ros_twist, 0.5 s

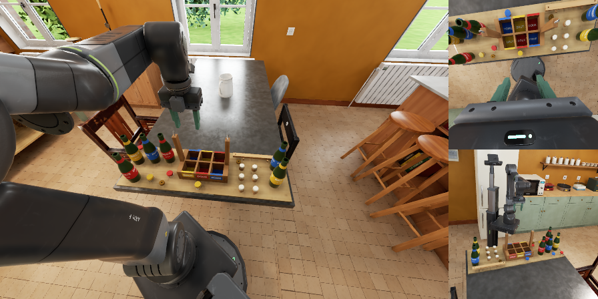R 232 -276 451, 0 0 -100, -83 -56 0, 56. Base. Head -49 48. Camera -118 -60 763, 44 -50 -74, -75 -66 0

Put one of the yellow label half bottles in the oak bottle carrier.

twist: {linear: {x: -0.045, y: -0.047, z: -0.026}, angular: {x: 0.00, y: 0.00, z: 0.00}}
gripper: {position: 0.056}
cmd_vel: {linear: {x: 0.000, y: 0.000}, angular: {z: 0.000}}
head: {pan: 0.00, tilt: 0.00}
